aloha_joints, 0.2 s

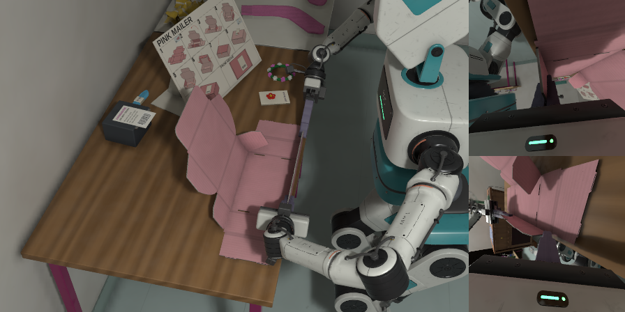R joints 83 89 -111 127 -54 36 14, 328 -182 28, 15 77 -62, -8 -61 -79, 0. L joints 87 64 -117 105 -20 48 73, 369 114 41, -13 -89 -43, 99 -14 1, 3. Torso joints 252. Base. Camera 438 1169 1247, 6 -71 -70, -100 -8 0
[1.512, 1.120, -2.042, 1.836, -0.350, 0.835, 1.281, 0.02, 1.440, 1.556, -1.935, 2.225, -0.935, 0.620, 0.247, 0.00, 0.252, 0.000, 0.000, 0.000]

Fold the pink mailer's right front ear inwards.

[1.491, 1.112, -2.039, 1.820, -0.335, 0.839, 1.261, 0.00, 1.403, 1.557, -1.944, 2.306, -1.008, 0.582, 0.310, 0.00, 0.251, 0.000, 0.000, 0.000]
